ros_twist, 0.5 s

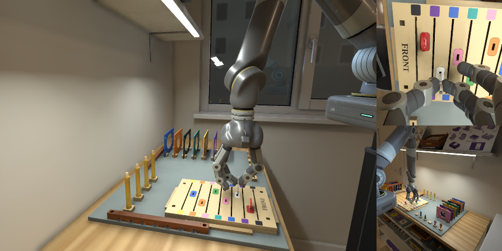R 487 65 84, 0 0 -100, 97 -24 0, 0, tips 0 -10 175, 30 37 178, 0 12 176, -30 37 178. Base. Camera 652 612 361, -3 -98 -21, -100 3 1

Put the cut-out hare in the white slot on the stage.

twist: {linear: {x: 0.002, y: 0.000, z: -0.039}, angular: {x: -0.01, y: -0.02, z: 0.00}}
gripper: {position: 0.000}
thumb: {thumb_x: 0.000, thumb_y: 0.000, thumb_z: 0.000}
index: {index_x: 0.000, index_y: 0.000, index_z: 0.000}
middle: {middle_x: 0.000, middle_y: 0.000, middle_z: 0.000}
ring: {ring_x: 0.000, ring_y: 0.000, ring_z: 0.000}
cmd_vel: {linear: {x: 0.000, y: 0.000}, angular: {z: 0.000}}
